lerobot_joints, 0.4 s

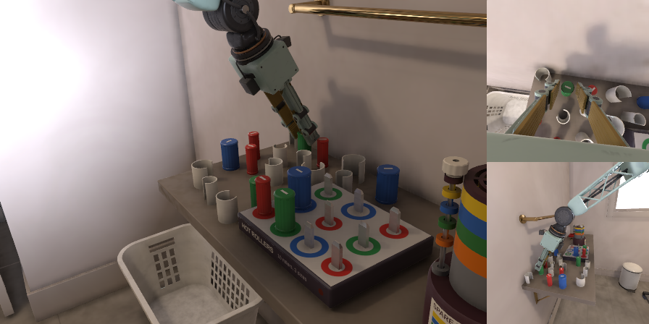R joints -2 68 56 -2 26 3, 1234 36 73, 50 0 -86, 1 -100 0, 46. Torso joints 153. Camera 635 -748 439, 44 80 -41, 86 -51 -7
{"j1.pos": -2.0, "j2.pos": 67.7, "j3.pos": 55.9, "j4.pos": -1.9, "j5.pos": 26.3, "j6.pos": 3.1, "grip.pos": 26, "t1.pos": 153.5}

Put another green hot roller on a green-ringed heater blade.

{"j1.pos": -2.0, "j2.pos": 67.7, "j3.pos": 56.0, "j4.pos": -1.9, "j5.pos": 26.1, "j6.pos": 3.2, "grip.pos": 3, "t1.pos": 153.5}
